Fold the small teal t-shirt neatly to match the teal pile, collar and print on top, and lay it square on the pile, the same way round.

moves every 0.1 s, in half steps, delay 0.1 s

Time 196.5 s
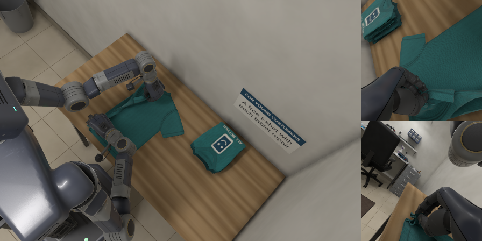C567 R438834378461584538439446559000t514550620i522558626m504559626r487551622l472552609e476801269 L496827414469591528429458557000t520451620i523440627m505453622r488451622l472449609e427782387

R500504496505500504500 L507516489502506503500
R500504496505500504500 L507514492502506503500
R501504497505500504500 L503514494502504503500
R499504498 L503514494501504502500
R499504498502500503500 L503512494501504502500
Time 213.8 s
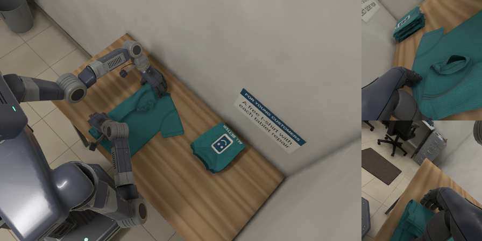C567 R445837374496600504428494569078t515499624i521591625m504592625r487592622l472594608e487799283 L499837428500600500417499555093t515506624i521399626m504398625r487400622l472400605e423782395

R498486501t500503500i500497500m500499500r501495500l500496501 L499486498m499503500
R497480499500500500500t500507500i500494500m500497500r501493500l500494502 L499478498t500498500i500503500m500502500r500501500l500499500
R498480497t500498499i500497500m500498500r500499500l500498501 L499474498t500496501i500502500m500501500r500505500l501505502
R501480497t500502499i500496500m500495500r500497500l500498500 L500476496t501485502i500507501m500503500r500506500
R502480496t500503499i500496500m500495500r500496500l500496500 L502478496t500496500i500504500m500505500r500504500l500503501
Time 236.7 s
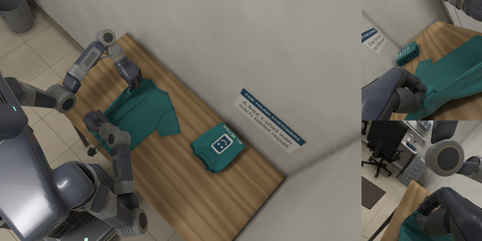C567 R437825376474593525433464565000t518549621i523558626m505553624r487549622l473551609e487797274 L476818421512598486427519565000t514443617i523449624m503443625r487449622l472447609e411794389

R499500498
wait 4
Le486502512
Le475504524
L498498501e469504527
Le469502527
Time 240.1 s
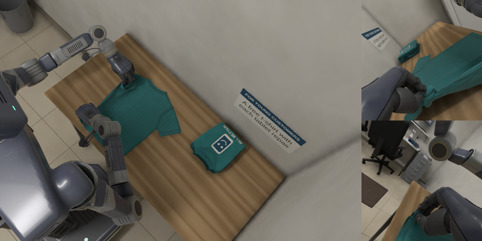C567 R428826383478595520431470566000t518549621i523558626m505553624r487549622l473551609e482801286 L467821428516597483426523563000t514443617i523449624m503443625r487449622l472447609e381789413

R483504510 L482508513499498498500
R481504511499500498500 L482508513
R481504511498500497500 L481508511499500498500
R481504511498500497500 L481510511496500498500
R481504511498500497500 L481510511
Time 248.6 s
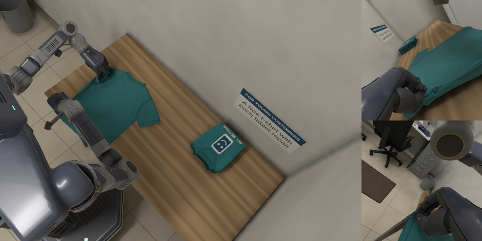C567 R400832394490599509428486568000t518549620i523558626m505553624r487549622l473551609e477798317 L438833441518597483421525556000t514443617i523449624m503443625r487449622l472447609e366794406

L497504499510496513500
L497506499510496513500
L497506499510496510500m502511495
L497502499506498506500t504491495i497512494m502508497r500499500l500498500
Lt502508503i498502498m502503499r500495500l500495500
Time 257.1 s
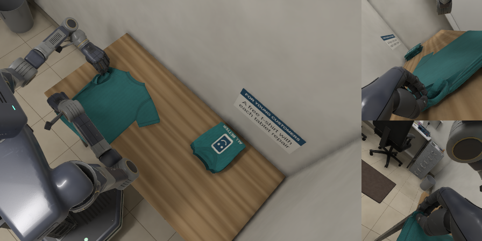C567 R399832394490599509428486568000t518549620i523558626m505553624r487549622l473551609e477798317 L439834446531591471429542556000t516456621i520443625m504446623r487447622l472445609e371789413

hold
Li499508497m500501500r500501500l500501500
Lt501492497m500502500r500501500
Li500509497r500501500
Ll501501500
Lr500501500
Lm500501500
Lt501492497r500501500l500501500
L499496498
L497492499498498501500
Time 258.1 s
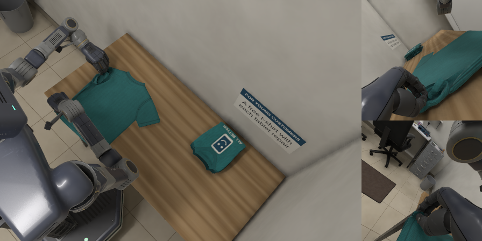C567 R400832394490599509428486568000t518549620i523558626m505553624r487549622l473551609e477798317 L439834447530591471429542556000t515454621i521446624m504447624r487449622l472447609e371789413

L497488502499496503500i499507498
L497488502501496502500
L495490503501494502500m500502500r500501500
L491490505499494503500i500508497l500501500
L489488509499494503500t502493498
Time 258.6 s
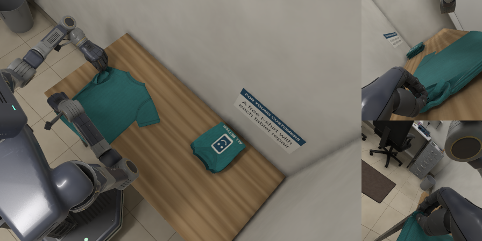C567 R399832394490599509428486568000t518549620i523558626m505553624r487549622l473551609e477798317 L437832448530591472425541553000t515454621i520446625m504448624r487450622l472447609e370789413

L491490508499494503500t500504503i501504500m500503501r500503500l500504500
Lm500502501r500499500l500499500
Lt500502502i500503500
Lt501501500i499502499
L501496495501500502500t501502500i499499499m500497500r500497500l500497500
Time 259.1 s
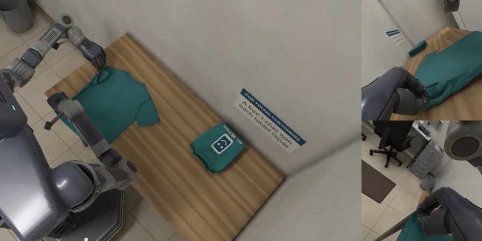C567 R400832394490599509428486568000t518549620i523558626m505553624r487549622l473551609e477798317 L436831449529592472423540551000t515458624i521448626m504449625r487449622l472447609e369789413

L505494493504500502500t500509501i500491501m500491501r500491500l500493500
L507492489506502506500t500514501i500487500m500485500r501490500l500488500
L508492486507502508500t500513501i500487500m500487500r500486500l500487500
L510492485508502507500t500508500m500491500l500490500
L510492485509502508500m500496500l500494500
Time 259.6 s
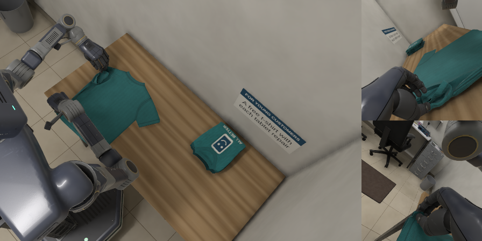C567 R400832394490599509428486568000t518549620i523558626m505553624r487549622l473551609e477798317 L438829447524594477422533553024t515472625i521434625m504434625r487435622l472433609e368790411

L510494485510502510500
L510494485511502512500r500499500
L510496485511502512500
L510500485511502512500
L509504483514504513500
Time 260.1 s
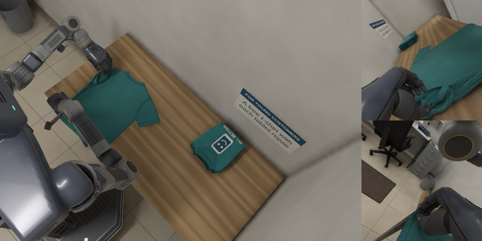C567 R399832394490599509428486568000t518549620i523558626m505553624r487549622l473551609e477798317 L441829444512599488420517558026t515473625i521433625m504432625r487432622l472430609e368791410

L508504486514504513500
L506508490511502512500
L504510491511502512500
L504512491511504512500
L505512493510502510500
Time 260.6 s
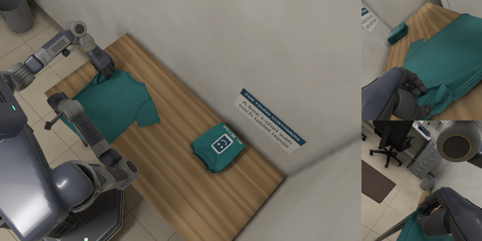C567 R399832394490599509428486568000t518549620i523558626m505553624r487549622l473551609e477798317 L442832442500600499421500562026t515473625i521433625m504432625r487432622l472430609e369792410

L503512494509502508500
L501512495508502507500
L500510496506502506500
L500508496506502506500
L501506497
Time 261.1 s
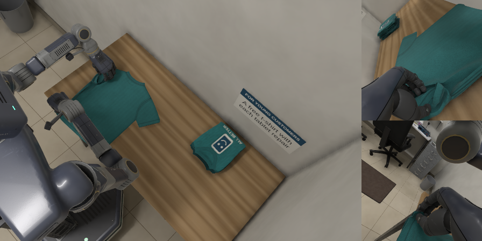C567 R399832394490599509428486568000t518549620i523558626m505553624r487549622l473551609e477798317 L442835442494600506422492563026t515473625i521433625m504432625r487432622l472430609e370792409

hold
hold
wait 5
L499500498
L499502498t500499500r500503500l500503500
Lt501491498i500504499m500502499r500506500l500506500
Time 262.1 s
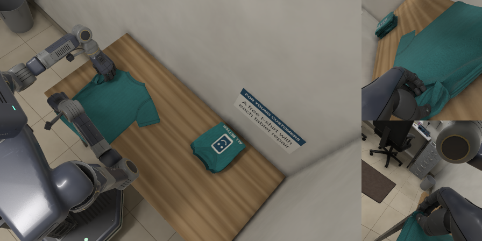C567 R399832394490599509428486568000t518549620i523558626m505553624r487549622l473551609e477798317 L442836442494600506423492563026t515473625i521433625m504432625r487433622l472431609e370792409

L499500498499500498500t502483496i500508498m500504499
L498498501t503476492i499513497m500507498
L498498501499500498500t502478491i499512496m500507498r500502500
L499498498499500498500t501485493i500509497m500506498r500503500l500502500
L499498498i500510497m500505499r500503500l500503500
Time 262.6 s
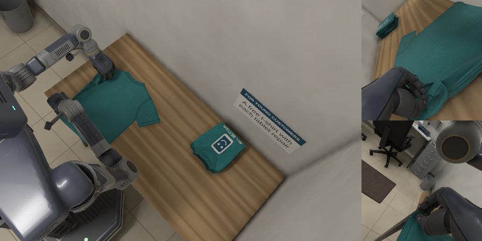C567 R399832394490599509428486568000t518549620i523558626m505553624r487549622l473551609e477798317 L442836442495600505422493563000t516455619i520441624m504441623r487439622l472437609e370792409

L497498499499500498500t502488495
Lt502488495r500502500l500503500
L497498499497498499500t502487494i499512496m501503499r500503500
Lt502487494i499513496l501503500
L500498500499500498500t502486494m500504499
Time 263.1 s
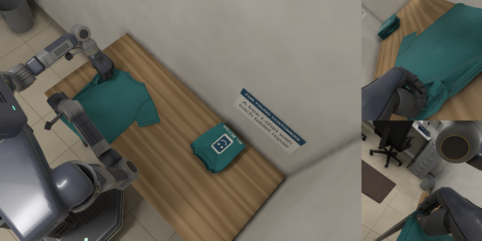C567 R399832394490599509428486568000t518549620i523558626m505553624r487549622l473551609e477798317 L441836443496600503422495562000t516454620i521440625m504443623r487443622l472441609e369792409

L499498498r500502500
L499498498499500498500t502485493i499514495m500504499l500501500
Lt502485493i499515495m500505499r500502500l500502500
hold
Lt502484492
Lt502483492i500516494m501505498r500502500l500501500
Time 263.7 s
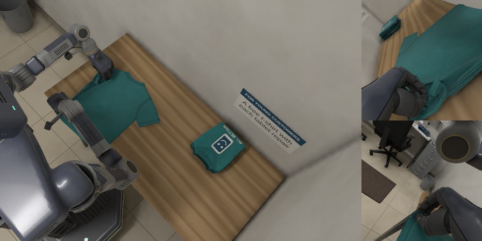C567 R400832394490599509428486568000t518549620i523558626m505553624r487549622l473551609e477798317 L441836443498600502422497562000t516454621i521441625m504444624r487446622l473444609e369792409

hold
Ll500501500
Lm500506498
Lt502483492
L499494498
L497490499498498497500t501482492i498517494r500501500l500501500
L495488503495496496500
L493486504495496496500
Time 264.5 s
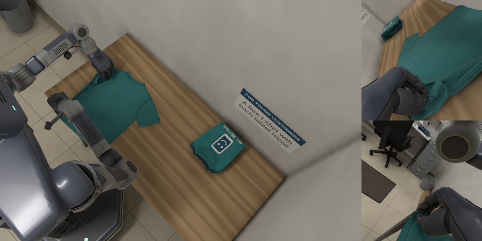C567 R400832394490599509428486568000t518549620i523558626m505553624r487549622l473551609e477798317 L441834443499600500421499561000t517453621i521441626m504445625r487448622l472446609e369792409

L493484504494494494500t502481491i499518493m501506497r500501500l500501500
L491486505494494494500l500501500
L488488507492494493500m501507497r500501500
L487488510492492493500t501481490i498519493l500501500e490494506
L486490512492492493500
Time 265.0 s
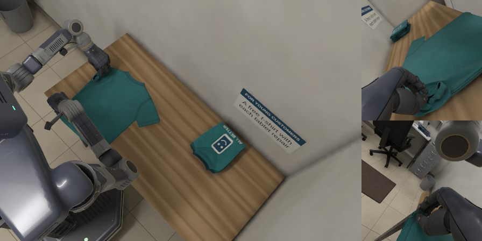C567 R400832394490599509428486568000t518549620i523558626m505553624r487549622l473551609e477798317 L438831446505600494417508556000t518453622i523441626m504445625r487449622l472447609e367792409

L485494513491492492500r500501500
L482498513491492492500
L482500513491492492500
L482502513492494493500
L483502514492494493500
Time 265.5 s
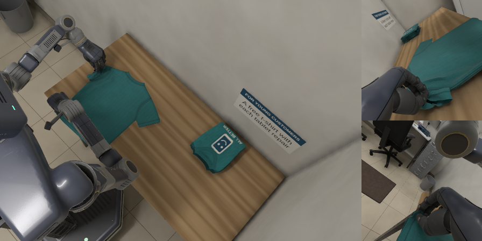C567 R399832394490599509428486568000t518549620i523558626m505553624r487549622l473551609e477798317 L434831450514598485415519549000t517451621i523445625m504445625r487450622l472448609e365791409

L484502512493492492500
L484504512494492494500
L487504510494494494500
L489502509495496496500
L491502505496498498500
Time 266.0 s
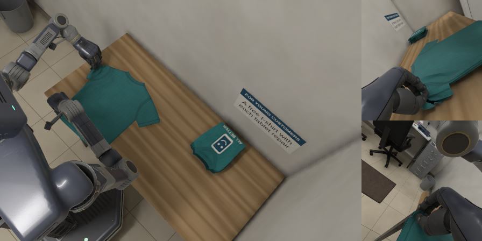C567 R399832394490599509428486568000t518549620i523558626m505553624r487549622l473551609e477798317 L430832453521596480413527542000t517451621i523445625m504445625r487450622l472448609e364791410

L493502504496498498500
hold
hold
hold
R499500498499500498500 L499500498
R496500500498500497500 L497500499
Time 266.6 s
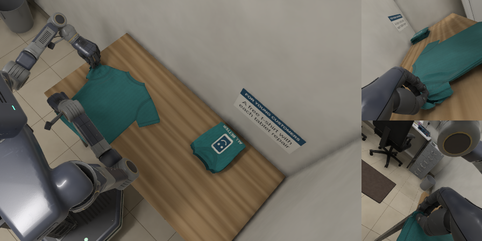C567 R399832394490599509428487568000t518549620i523558626m505553624r487549622l473551609e477798318 L429832454522595479413529541000t517451621i523445625m504445625r487450622l472448609e365791410

R495502503494500494500 L495500503
R495504503493500492500 L494500506
R493504504493500492500 L495502507
R493506504492500491500 L495502507
R493506504491500492500 L494500506
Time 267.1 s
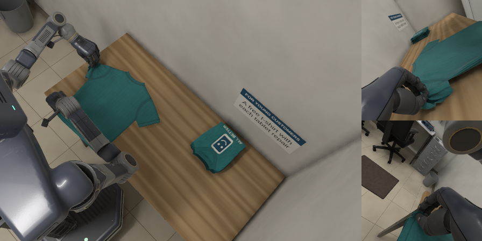C567 R398833395497600503428495569000t518549620i523558626m505553624r487549622l473551609e476795325 L428833456522595479413529541000t517451621i523445625m504445625r487450622l472448609e365789412

R493508504491500492500 L494500506
R495508503492500491500 L495500507
R497506502493500492500 L496500505
R497504502494500494500 L497500502
R497504499 L497500502
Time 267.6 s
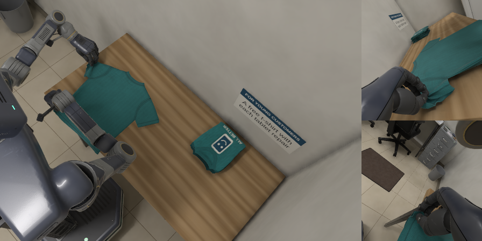C567 R397835397505600495428507569000t518549620i523558626m505553624r487549622l473551609e473791333 L426834458522595479413529541000t517451621i523445625m504445625r487450622l472448609e365788413

R498502497499500498500
R499500498
hold
hold
hold
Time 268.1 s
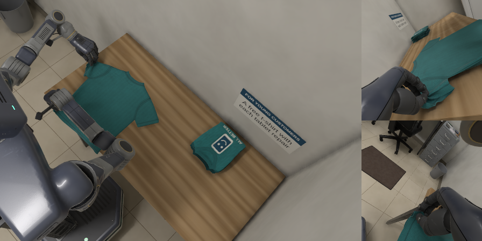C567 R397836397506600494428509569000t518549620i523558626m505553624r487549622l473551609e473791333 L426834459522595479413529541000t517451621i523445625m504445625r487450622l472448609e365788414

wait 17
R502498496 L501496497
R501496495504500502500 L502492496504502502500
R501496495505500504500 L503488494505502504500
R502496496 L505488493503502505500
R502496496504500502500 L505488493503504505500
R501494495505500504500 L507486492505504504500
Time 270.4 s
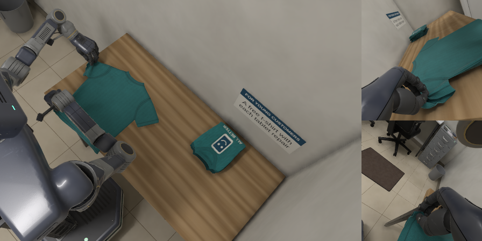C567 R397835397503600497428505569000t518549620i523558626m505553624r487549622l473551609e474792331 L427832458518597481413525543000t517451621i523445625m504445625r487450622l472448609e365788414

R503494494506502506500 L507486492505504504500
R503494494506500506500 L508486491505504504500
R503494494506500506500 L510484490506506506500
R504494495506500506500 L511482487506506506500
R506494494506500506500 L511482487506504506500
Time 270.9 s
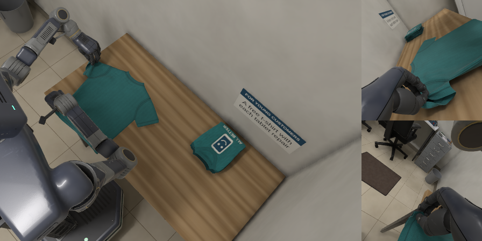C567 R398834396498600502428497569000t518549620i523558626m505553624r487549622l473551609e475795326 L429828456512598485414518548000t517451621i523445625m504445625r487450622l472448609e365788414

R507494492506500506500 L513484486505504509500
R507494492506500506500 L516484484505506509500
R506494490507500508500 L518482483507506508500e501492509
R507494492508500507500 L517482481507506508500
R507494492508500507500 L517484481507506508500
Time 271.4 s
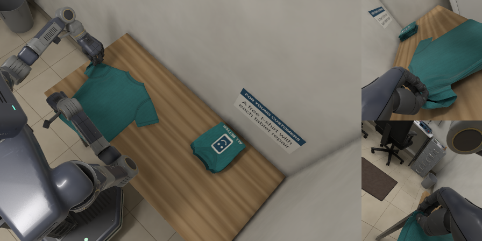C567 R399832394491599508428488569000t518549620i523558626m505553624r487549622l473551609e476798318 L433824452504599490416509553000t517451621i523445625m504445625r487450622l472448609e366787415

R507494489507500508500 L520486479507508508500
R507494489507500508500 L522486478508508509500
R508494491507500508500 L524486477508506509500
R510496490507500508500 L524488474508506509500
R509496488509500508500e500510463 L524490474508506509500
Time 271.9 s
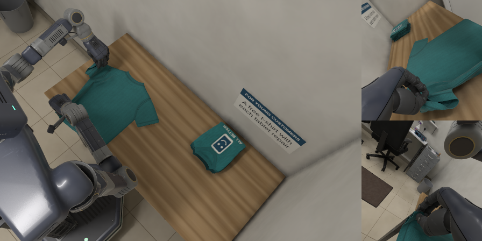C567 R401831392484598515430478568000t518549620i523558626m505553624r487549622l473551609e476802308 L439820447495600497419497559000t517451621i523445625m504445625r487450622l472448609e369786416

R509496488509500508500 L527490475509508508500
R511496487508500509500 L527492475508508507500
R511498487508500509500 L526496473507506508500
R511500487507500508500 L528498472508506509500
R510498490508500507500 L528498472508508509500
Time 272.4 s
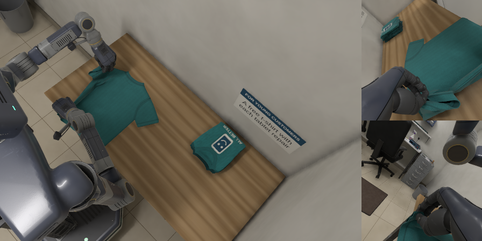C567 R404830390476594523432467566000t518549620i523558626m505553624r487549622l473551609e474805297 L446819441487599506424486564000t517451621i523445625m504445625r487450622l472448609e374785418

R510498490509500508500 L526500473508508509500
R509500488508500509500 L524502474508508509500
R509500488508500509500e503500473 L524504474508506509500
R507502489508500507500e510496478 L524506474508506509500
R508502491508500507500e522492483 L523508475509506508500
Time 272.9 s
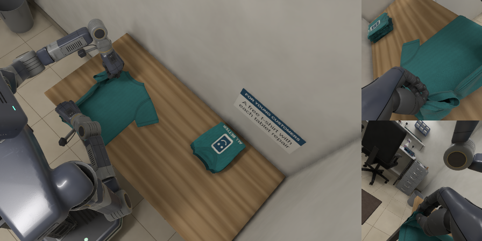C567 R406830388468589531435455562000t518549621i523558626m505553624r487549622l473551609e473805288 L454820434477596515431473568000t517451621i523445625m504445625r487450622l472448609e381783419

R508502491507500508500e530488487 L522510478507508508500
R507504489507500508500e534488492 L520510479507506508500
R507504489507500508500e535486493 L519512480507506508500
R507504492507500508500e532486495 L517512481507506508500
R505504493507500508500e529486497 L516512484508506507500
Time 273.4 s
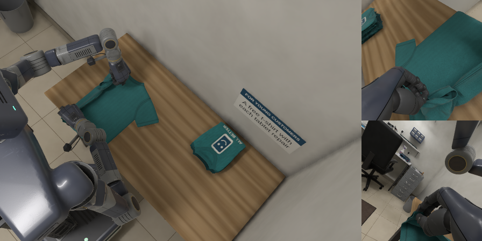C567 R408831386462585537439447559000t518549621i523558626m505553624r487549622l473551609e482801286 L459824430471593523438463570000t517451621i523445625m504445625r487450622l472448609e387781420

R505504493507500508500e524488498 L514512485507506508500
R505504493507500508500e519490496 L513512486507506508500
R505506493506500506500e509496492 L511514487506506506500
R503506494506500506500e498500489 L509514488506504506500
R502504496506500506500 L507512489506504506500
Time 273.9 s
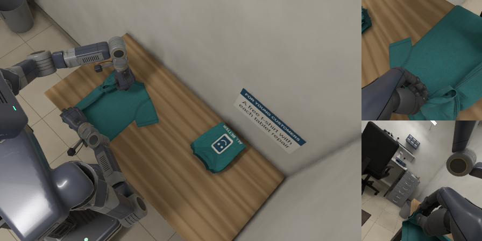C567 R410833385457580541443440556000t518549621i523558626m505553624r487549622l473551609e486799284 L462828427466590529444456570000t517451621i523445625m504445625r487450622l472448609e393780419

R500502496505500504500 L507510492505504504500
R501504495505500504500 L505510493505504504500
R501504495505500504500 L505510493505504504500
R501502497505500504500 L505510493503504505500
R501502497505500504500 L504508495503504505500
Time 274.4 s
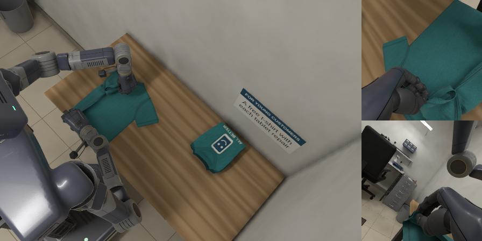C567 R410833384454576545446435553000t518549621i523558626m505553624r487549622l473551609e481801280 L464831425463587534449451570000t517451621i523445625m504445625r487450622l472448609e397779419

L502508496504504502500
R499502498502498503500 L501506495504502502500
L500504496
R499500498
hold
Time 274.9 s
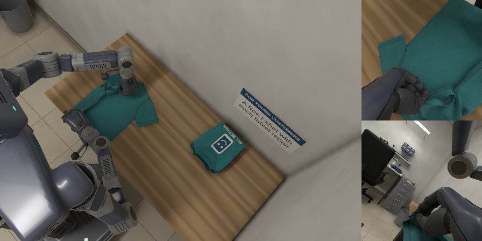C567 R410834384451574546447433552000t518549621i523558626m505553624r487549622l473551609e478802278 L464832425462585537451448570000t517451621i523445625m504445625r487450622l472448609e398779418

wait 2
L501498497
R501500497 L501498495500502500500
L503500494499502503500
R501500497 L504500491499502503500
R501500497 L506500490501502502500
R501500497 L507500489501502502500
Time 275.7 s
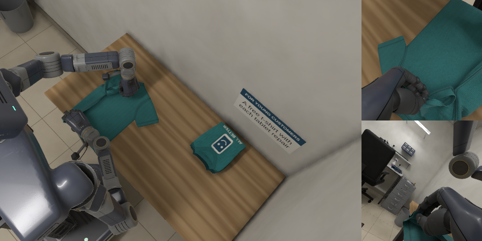C567 R410834384451574546447433552000t518549621i523558626m505553624r487549622l473551609e478802278 L465832423461584537453447571000t517451621i523445625m504445625r487450622l472448609e400779418

R501500497 L507502489499504503500
R501500497 L508502486499504503500
R501500497 L508500486500504504500
R500502496 L507500489
L507500489501502502500
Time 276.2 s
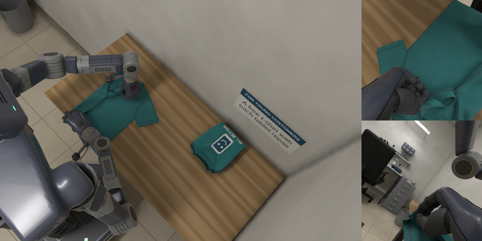C567 R411834384451574546447433552000t518549621i523558626m505553624r487549622l473551609e479802278 L468833420460583538457446573000t517451621i523445625m504445625r487450622l472448609e404778416

R501500497 L507500489501502502500
L506500490499504503500
L504500491
R499500498 L503500494501502502500
L501500495
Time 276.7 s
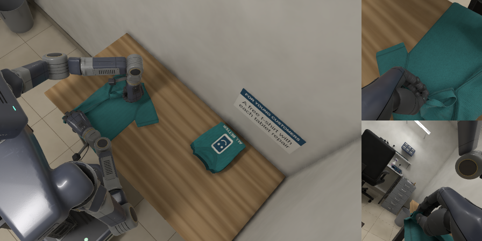C567 R411835383451574546447433552000t518549621i523558626m505553624r487549622l473551609e479802277 L470833418459582539460445574000t517451621i523445625m504445625r487450622l472448609e407777415

R499500498 L500500496
hold
hold
hold
hold
L497500499
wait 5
L501504497
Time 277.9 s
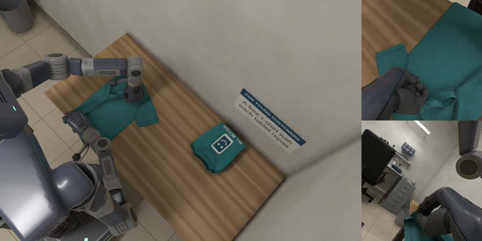C567 R411835383451574546447433552000t518549621i523558626m505553624r487549622l473551609e479802277 L470834418459582540461445574000t517451621i523445625m504445625r487450622l472448609e408777415

R499502498t502527484 L500508496
R501502497497500495500t501519490i497481492m499494497r500502500l499502500 L500504496496500498500t500490495i497511495m500505498r500498500l500499500
R502498496492500491500t498501500i498492497m499501500r500507500l500505500 L500498496493500492500t499504501i498503498m500500499r500494500l500494500e492500507
R501496495491500489500t497485503i499502499m499508501r500508500l499511500 L500496496492500491500t498516504i499495500m500494501r500489500l500489500
R501496497491500489500t498485504i500500499m500507501r500508500l499508500 L500496496493500492500i499497500m500495501r500492500l500494500
